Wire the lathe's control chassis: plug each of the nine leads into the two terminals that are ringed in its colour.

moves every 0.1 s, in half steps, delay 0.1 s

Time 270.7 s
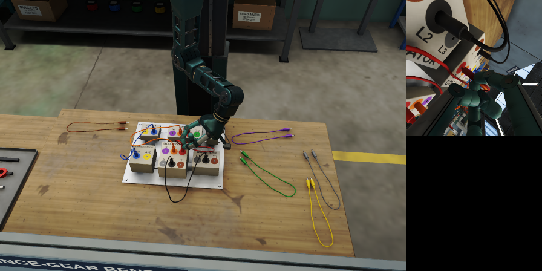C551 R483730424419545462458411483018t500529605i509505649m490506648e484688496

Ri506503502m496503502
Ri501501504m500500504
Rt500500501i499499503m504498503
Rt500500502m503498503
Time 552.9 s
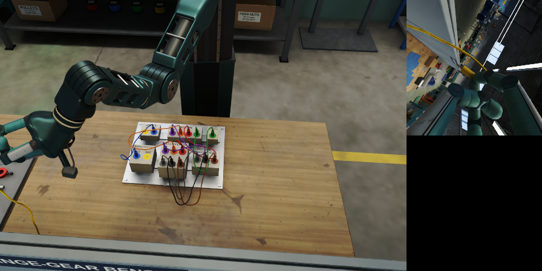C551 R396629339412514455487401494014t500530605i507504650m493504650e470644409

R500502500
R504516500
R510536499
R520564501
R530584504500502500500
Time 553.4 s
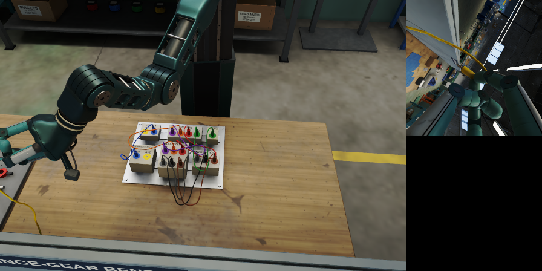C551 R397633338412514455487401494014t500529605i507504650m493504650e471647410

R546592521498508494500
R559580538495516486500
R568566557495524482500
R573554569493528480500
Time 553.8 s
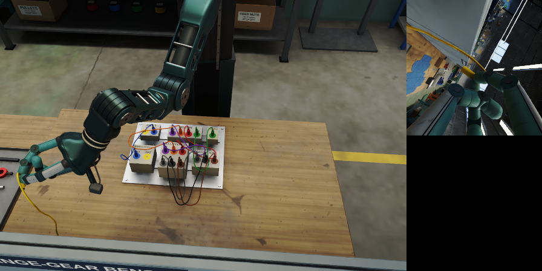C551 R406650343410518460482402496014t500530605i507504650m493504650e478659416

R573548575487530483500
R571542577481530487500
R572538579473528492500
R574534583466528496500
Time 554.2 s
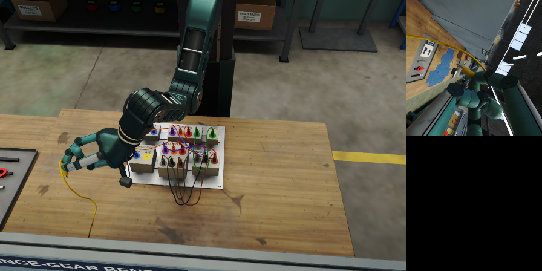C551 R421661358406526476471405510014t500529605i507504650m493504650e487669423

R574534585462528497500
R572532585462530495500
R570532583463530490500
R568532584467532488500
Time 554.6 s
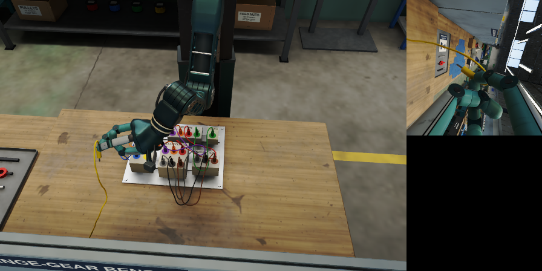C551 R436668377404525489472412540014t500530605i507504650m493504650e497681439

R564534586471534486500
R560536588473534484500
R552542591477534484500
R542548591481534483500
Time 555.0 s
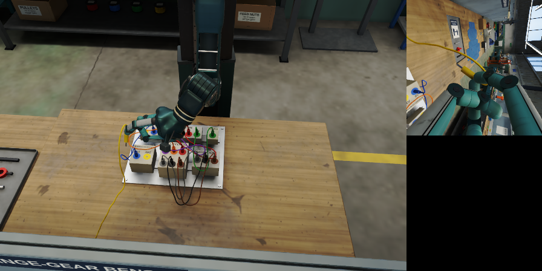C551 R450676395406534504476427564014t500530605i507504650m493504650e504687453

R524562585487536479500
R507578572494538476500
R499596544508542471500
R499606514518544467500
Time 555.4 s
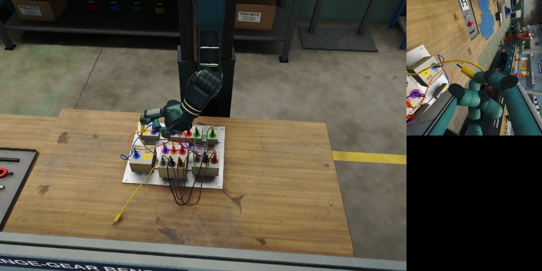C551 R456689414416549523484437576014t500529605i507504650m493504650e505689466

R491598493528542468500
R483584483534538474500
R475566480535532478500
R471552482533526482500
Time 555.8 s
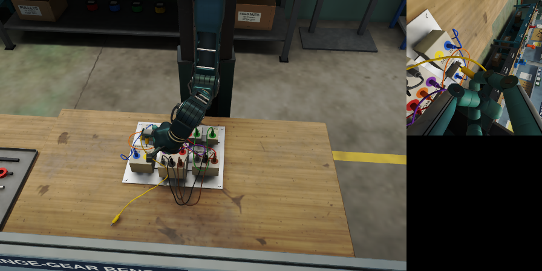C551 R455709415439556556492425566014t500530605i507504650m493504650e501687455

R473544490533524482500
R480540499535522482500
R491538513535518482500
R498540522533516484500
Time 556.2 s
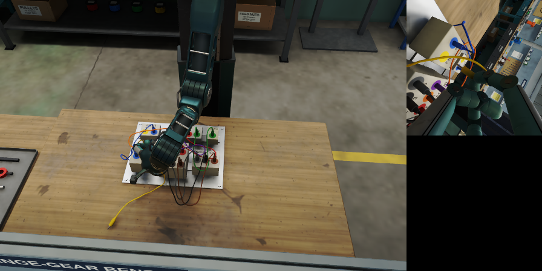C551 R450719414459545579493412546014t500529605i507504650m493504650e493681439

R501542518519510491500
R501538508
R500524502
hold
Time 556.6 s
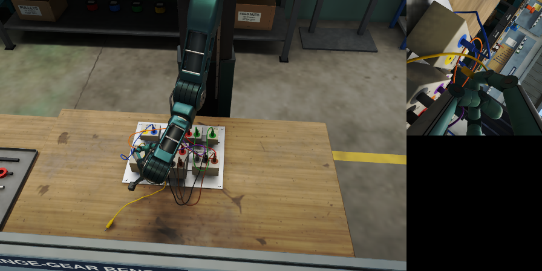C551 R450727417468534588489406533014t500530605i507504650m493504650e489676432

R500502500500500500500
hold
R500500500
hold
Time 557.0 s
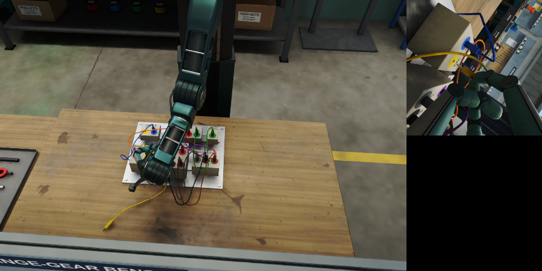C551 R450728417468534588489406533014t500530605i507504650m493504650e489676432

hold
hold
hold
hold
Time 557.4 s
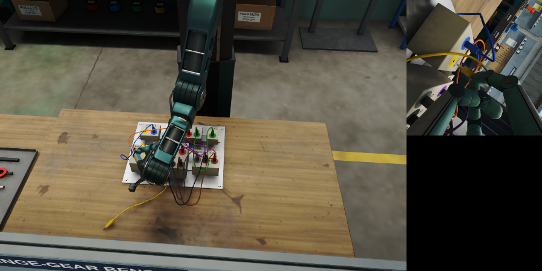C551 R450728417468534588489406533014t500529605i507504650m493504650e489676432

hold
hold
hold
hold
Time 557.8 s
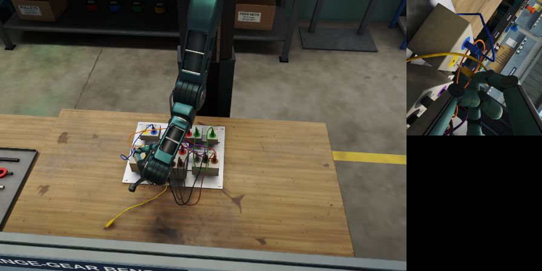C551 R450728417468534588489406533014t500530605i507504650m493504650e489676432

R498504500506500496500
R496508500510500493500
R496508500508500495500
R500508500
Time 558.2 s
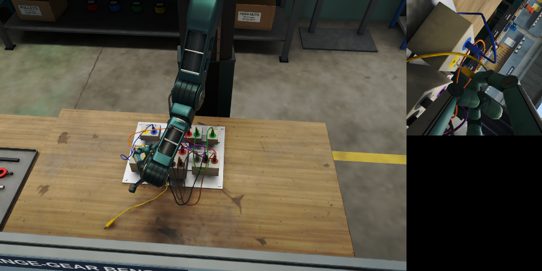C551 R449729417469532589487405529014t500529605i507504650m493504650e488674429

R500510500
R502512502
R502512502
R500512500
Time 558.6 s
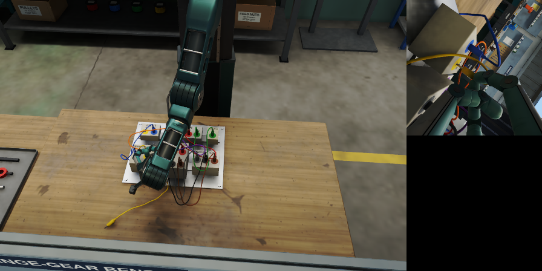C551 R449730417469531590487405528014t500530605i507504650m492504650e487673428

Ri493496496
Rt500500501m509495495
Rt500500502i495497497m506497497
R500500500
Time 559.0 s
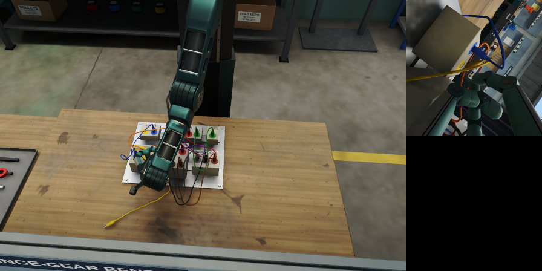C551 R449732417469531590486405528012t500530605i504503648m492504651e487673427

hold
hold
R505490484t500500498
R512478467
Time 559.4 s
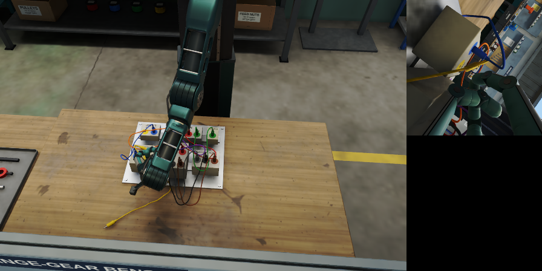C551 R449732417469531590486405528012t500529607i504503648m492504651e487672427

R517458453500498500500
R517444451500492500500
R501438456498476502500
R484438469496460502500t500500501
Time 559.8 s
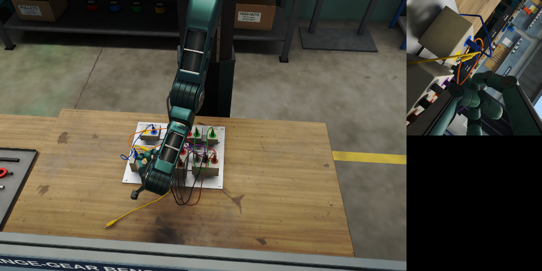C551 R452724409467531589486405528012t500530605i504503648m492504651e488669422

R462444475502444502500t500500502
R446454470510430503500
R440470468518424505500
R442484468522424504500
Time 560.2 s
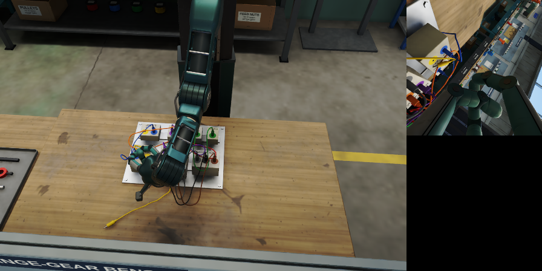C551 R444713401436530570478405520012t500530606i504503648m492504651e494674428

R444494470526424506500t500500498
R446498470529426508500
R448500471533428510500
R452502469535428512500
